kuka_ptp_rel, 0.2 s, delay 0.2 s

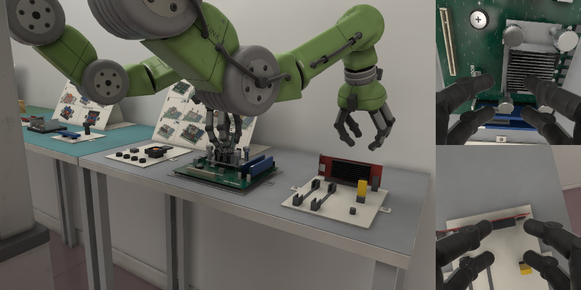R joints 18 -12 54 71 150 106 -131, 568 -337 1020, 42 -7 -90, -17 -99 0, 30, tips 18 -23 147, 18 23 147, -18 23 147, -18 -23 147. L joints -19 11 22 80 138 137 -26, 512 3 975, 2 -18 -98, 100 6 1, 28, tips 18 22 146, 18 -22 147, -18 -21 146, -18 21 147. Torso joints 843. Base. Camera -232 -488 1192, 79 56 -25, 58 -82 1

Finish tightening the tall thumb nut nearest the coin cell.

R: GRIP(29.9)
L: PTP_REL {A1 0.90, A2 -0.88, A3 -0.92, A4 1.68, A5 0.73, A6 -2.02, A7 7.07}
L: GRIP(27.9)
